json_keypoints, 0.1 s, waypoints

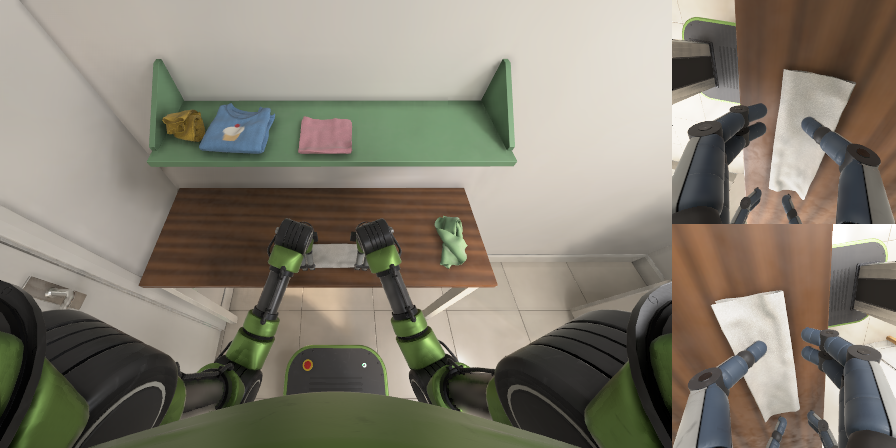R 438 -79 857, -10 7 -99, -99 5 11, 37, tips 0 -28 145, 12 27 146, -12 27 147. L 437 88 856, -11 -7 -99, 99 5 -11, 38, tips 0 28 145, 12 -27 147, -12 -27 147. Base. Camera 101 0 1616, 52 0 -85, 0 -100 0
{"right": {"points": [449.9, -87.9, 976.0, 466.0, -80.9, 853.9, 409.1, -78.1, 860.0], "thumb": [0.0, -27.7, 145.4], "index": [11.5, 26.8, 146.2], "middle": [-11.5, 26.5, 146.6]}, "left": {"points": [449.9, 96.4, 974.7, 465.4, 89.3, 852.5, 408.3, 86.6, 859.0], "thumb": [0.0, 28.0, 145.3], "index": [11.5, -26.5, 146.6], "middle": [-11.5, -26.8, 146.6]}, "base": [0.0, 0.0, 0.000]}

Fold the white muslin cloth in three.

{"right": {"points": [439.8, -68.1, 951.0, 456.0, -60.9, 828.9, 399.1, -58.1, 835.0], "thumb": [0.0, -28.3, 145.5], "index": [11.5, 27.0, 146.2], "middle": [-11.5, 27.9, 146.8]}, "left": {"points": [447.0, 76.7, 949.5, 460.6, 69.3, 827.0, 403.2, 66.7, 834.5], "thumb": [0.0, 28.4, 145.4], "index": [11.5, -27.7, 146.3], "middle": [-11.5, -27.3, 146.8]}, "base": [0.0, -0.4, 0.000]}
